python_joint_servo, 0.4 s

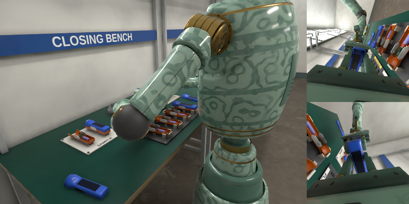R joints 30 27 -54 103 126 -36 18, 397 69 168, 9 100 -1, 2 1 100, 36. L joints 28 53 -53 107 163 -54 -1, 369 86 168, 0 -100 0, -2 0 -100, 35. Torso joints 318. Base. Camera -137 771 452, 56 -75 -35, -81 -58 -5
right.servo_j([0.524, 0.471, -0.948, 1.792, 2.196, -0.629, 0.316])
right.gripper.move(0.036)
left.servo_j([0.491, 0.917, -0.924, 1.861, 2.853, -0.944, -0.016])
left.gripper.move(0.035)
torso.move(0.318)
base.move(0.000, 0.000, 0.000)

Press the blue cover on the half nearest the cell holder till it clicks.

right.servo_j([0.522, 0.470, -0.946, 1.791, 2.196, -0.629, 0.311])
right.gripper.move(0.027)
left.servo_j([0.493, 0.916, -0.925, 1.863, 2.851, -0.940, -0.015])
left.gripper.move(0.053)
